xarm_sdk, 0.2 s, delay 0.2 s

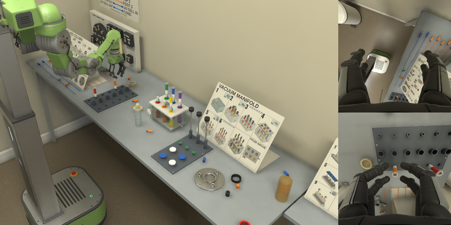R 525 67 132, 0 -1 -100, -100 -4 0, 24, tips 19 -20 146, 18 20 146, -18 20 147, -18 -20 146. L 122 687 284, 0 0 -100, 95 32 0, 126, tips 18 74 147, 18 -74 147, -18 -74 147, -18 74 147. Base. Camera -418 -1652 1204, 51 64 -58, 78 -62 0
right.set_servo_cartesian([525.1, 66.7, 132.0, 179.8, -0.6, -87.7])
right.set_gripper_position(164)
right.move_thumb(18.6, -19.9, 146.3)
right.move_index(18.4, 20.4, 146.3)
right.move_middle(-18.4, 20.2, 146.6)
right.move_ring(-18.4, -19.7, 146.3)
left.set_servo_cartesian([121.6, 686.9, 284.3, -179.8, 0.2, 108.8])
left.set_gripper_position(850)
left.move_thumb(18.4, 74.0, 146.6)
left.move_index(18.4, -74.1, 146.5)
left.move_middle(-18.4, -74.1, 146.5)
left.move_ring(-18.4, 74.1, 146.5)
base.move(0.0, 0.0, 0.0)

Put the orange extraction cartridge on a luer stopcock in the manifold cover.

right.set_servo_cartesian([522.1, 118.3, 85.4, 180.1, -0.2, -87.7])
right.set_gripper_position(165)
right.move_thumb(18.6, -20.1, 146.2)
right.move_index(18.4, 20.5, 146.2)
right.move_middle(-18.4, 20.5, 146.7)
right.move_ring(-18.4, -19.6, 146.2)
left.set_servo_cartesian([121.5, 687.1, 284.2, -179.9, 0.3, 108.8])
base.move(0.1, 0.0, 0.0)
